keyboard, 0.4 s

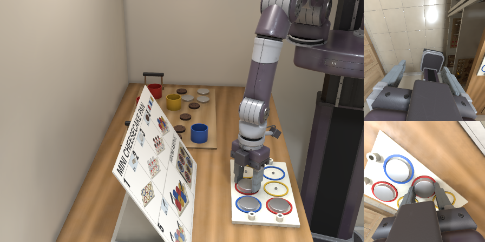R 186 703 949, 0 100 -1, -70 1 71, 50. L 661 500 827, 0 100 0, -95 0 32, 94. Base. Camera 1594, 0 47 88, 100 0 0

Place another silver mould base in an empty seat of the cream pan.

R> d1 f2 x6
